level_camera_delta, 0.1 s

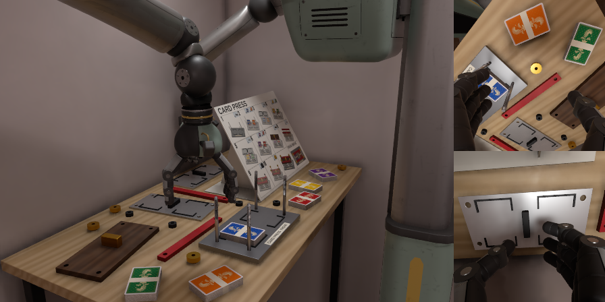R -113 374 1291, 0 100 0, -49 0 -87, 37, tips 0 -28 145, 23 26 147, 0 26 147, -23 26 147. L -59 296 743, 0 100 0, -98 0 -22, 103, tips 0 61 145, 23 -59 147, 0 -59 147, -23 -60 147. Base. Camera 1250, 0 27 96, 100 2 0

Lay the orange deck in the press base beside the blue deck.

R500500500500500500501t500500500i500500500m500499499r500499499 L502527456499477501501t500501500i500500500m500500500r500500500 B500500500
